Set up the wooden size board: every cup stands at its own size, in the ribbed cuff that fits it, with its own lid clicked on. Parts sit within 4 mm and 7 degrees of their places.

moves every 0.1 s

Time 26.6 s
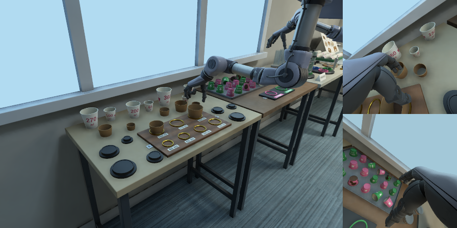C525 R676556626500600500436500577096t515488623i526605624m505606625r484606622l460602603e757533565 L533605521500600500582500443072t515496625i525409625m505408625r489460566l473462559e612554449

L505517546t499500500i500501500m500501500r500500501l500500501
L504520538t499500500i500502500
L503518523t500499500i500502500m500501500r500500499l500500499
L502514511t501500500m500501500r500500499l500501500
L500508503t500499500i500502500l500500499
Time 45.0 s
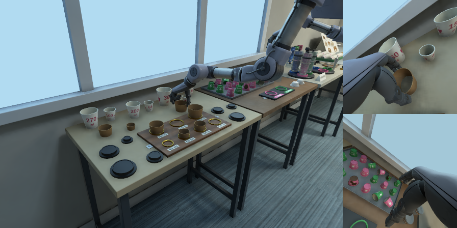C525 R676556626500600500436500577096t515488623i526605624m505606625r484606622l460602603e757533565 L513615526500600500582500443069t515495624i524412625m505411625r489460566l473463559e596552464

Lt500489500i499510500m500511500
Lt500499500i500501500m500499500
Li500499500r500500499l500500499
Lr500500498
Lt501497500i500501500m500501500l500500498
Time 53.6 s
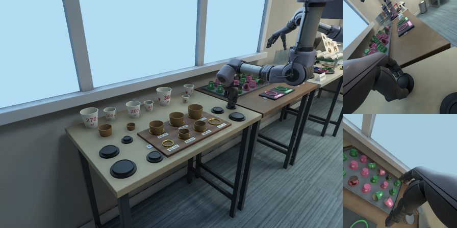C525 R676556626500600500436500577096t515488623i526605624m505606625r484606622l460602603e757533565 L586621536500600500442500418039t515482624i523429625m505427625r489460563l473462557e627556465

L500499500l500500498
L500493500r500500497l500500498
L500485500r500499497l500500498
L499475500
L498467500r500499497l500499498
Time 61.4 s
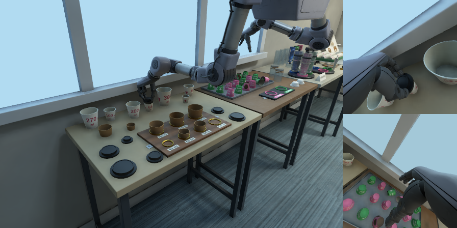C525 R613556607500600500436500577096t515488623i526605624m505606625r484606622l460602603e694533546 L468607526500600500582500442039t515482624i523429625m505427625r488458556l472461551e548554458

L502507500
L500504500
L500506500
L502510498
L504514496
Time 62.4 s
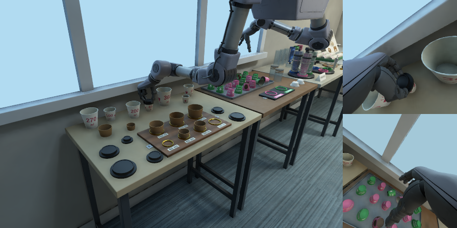C525 R612556607500600500436500577096t515488623i526605624m505606625r484606622l460602603e694533546 L468610526498600502582502442035t514481624i523430625m505431624r488458556l472461551e549554457

L501500499
L499493499
L497487500
L495484501t501492499i499506499r500499500l500499500
L496486500
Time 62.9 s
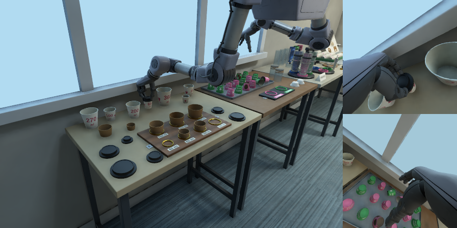C525 R612556607500600500436500577096t515488623i526605624m505606625r484606622l460602603e694533546 L467605526499600500582501442035t515480624i523429625m505430624r488457556l472460551e548554458

L498493499
hold
hold
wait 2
L504494495500499500500
L508488488500498500500
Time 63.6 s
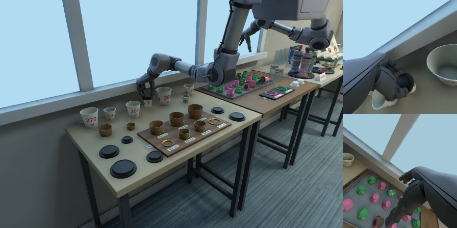C525 R612556607500600500436500577096t515488623i526605624m505606625r484606622l460602603e694533546 L468602525499600500582501443035t515480624i523429625m505430624r488457556l472460551e548554458

L515485477500497500500
L520486468500497500500
L524487462500496499500
L527488458499496499500
L528490457499496500500
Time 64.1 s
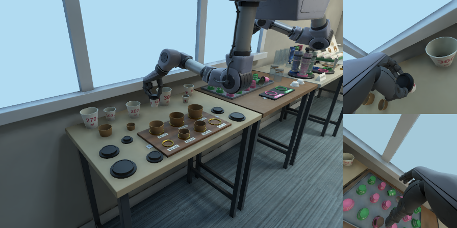C525 R612556607500600500436500577096t515488623i526605624m505606625r484606622l460602603e694533546 L479594506499600500586500449035t515480624i523429625m505430624r488457556l472460551e559556442

L529492456500496500500
L528494455500495499500
L528494455500495499500
L527495456500496500500
L528497456499496500500
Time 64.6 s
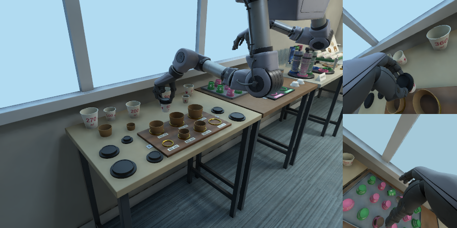C525 R613556607500600500436500577096t515488623i526605624m505606625r484606622l460602603e694533546 L494591482499600500590501456035t515480624i523429625m505430624r488457556l472460551e574551418

L528499456499496499500
L528500456500496499500
L528503456500496500500
L528506457500496500500
L525510461500496500500
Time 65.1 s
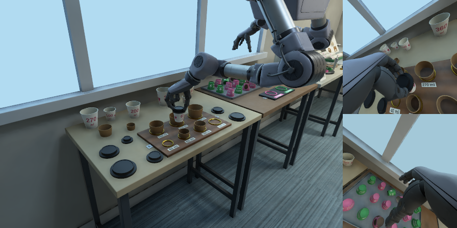C525 R613556607500600500436500577096t515488623i526605624m505606625r484606622l460602603e694533546 L509592459500600500593500463035t515480624i523429625m505430624r488457556l472460551e587534394

L519513468500496500500
L512514481
L506513491
L502508497
hold
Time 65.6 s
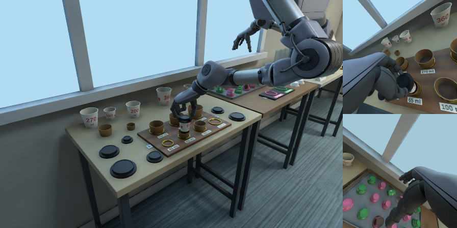C525 R612556607500600500436500577096t515488623i526605624m505606625r484606622l460602603e694533546 L513598451500600500594500465035t515480624i523429625m505430624r488457556l472460551e590526386

hold
hold
hold
L499516501t500496500i500503500m500501500
L498529501t500501500i500501500m500501500
L499525501i500499500m500499500
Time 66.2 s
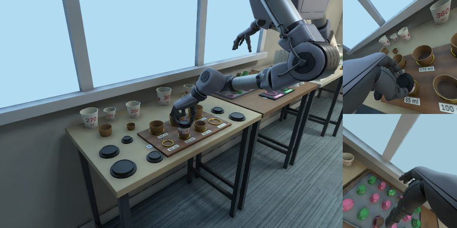C525 R613556607500600500436500577096t515488623i526605624m505606625r484606622l460602603e694533546 L513606452500600500594500465036t514481624i523429626m505430624r488457556l472460551e590528389

L499510500
Lt500501500i500498500m500498500
Li500498500m500498500
L500499500t500505500i501493500m500494500
L500498500t501507500i501491500m500492501r500502504l500501504
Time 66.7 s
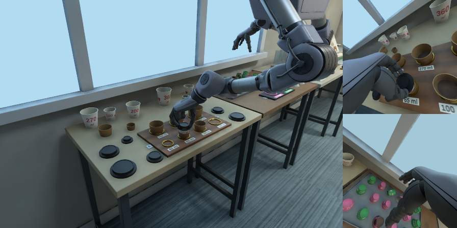C525 R613556607500600500436500577096t515488623i526605624m505606625r484606622l460602603e694533546 L513606452500600500594500465044t514484624i523424625m505426624r488457556l472460551e589529389

L500498500t501505500i501493500m500492501r500503506l501503505
Lr500503507l501502506
Lr500501506l500501504
Lr500500504l500500504
L499497500i500499500m500499500
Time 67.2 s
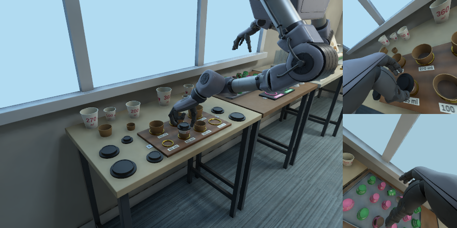C525 R613556607500600500436500577096t515488623i526605624m505606625r484606622l460602603e694533546 L513606452500600500594500465053t515488624i524419625m505419625r489460565l473462559e589529389

L495486502t500504500i500495500m500495500r500500501
L488476504r500500501
L473478510
L459488515i500499500
L451497518
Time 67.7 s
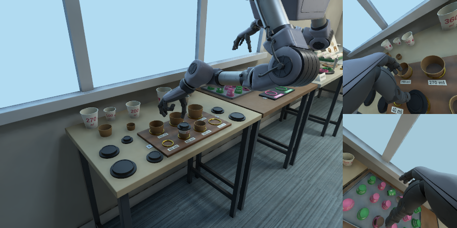C525 R612556607500600500436500577096t515488623i526605624m505606625r484606622l460602603e694533546 L500598457500600500594500465062t515492624i524415625m505415625r489460566l473462559e577532386

L451503517
L451507517
L452510518
L452512518
L453514517
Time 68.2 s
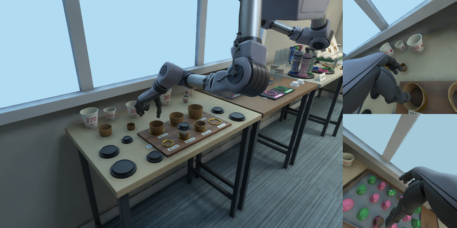C525 R613556607500600500436500577096t515488623i526605624m505606625r484606622l460602603e694533546 L474603466500600500594500465062t515492624i524415625m505415625r489460566l473462559e552541395

L455516516
L456518516
L462519514
L470519511
L481518507
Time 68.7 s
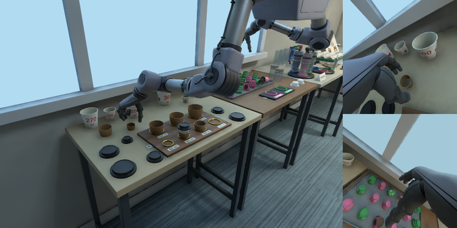C525 R612556607500600500436500577096t515488623i526605624m505606625r484606622l460602603e694533546 L453612473500600500594500465062t515492624i524415625m505415625r489460566l473462559e538547412

L491513504
L497507501
hold
L500500500
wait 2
L500510500t500496500i500503500m500504500
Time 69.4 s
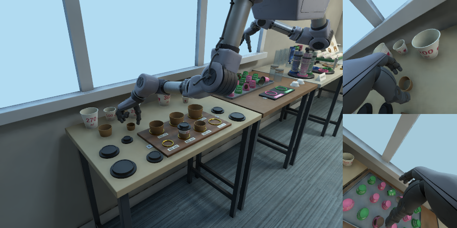C525 R613556607500600500436500577096t515488623i526605624m505606625r484606622l460602603e694533546 L452615474500600500594500465062t515492624i524415625m505415625r489460566l473462559e537549415

L500518500t500492500i499507500m500507500
L501516500t500489500i499510500m500510500
Lt500488500i499511500m500511500
L500502500t500489500i499511500m500511500
Lt500491500i499511500m500511500
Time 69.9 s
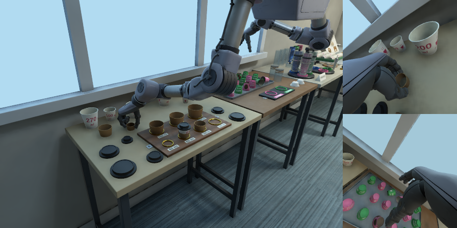C525 R612556607500600500436500577096t515488623i526605624m505606625r484606622l460602603e694533546 L452621474500600500594500465036t515479624i523427626m505428625r489460566l473462559e538550418

Lt500497500i500505500m500504500
Lt500500499i500500499m500499499r500500499l500500499
Lr500500498
Ll500500498
Lt501497500i500502500m500502500
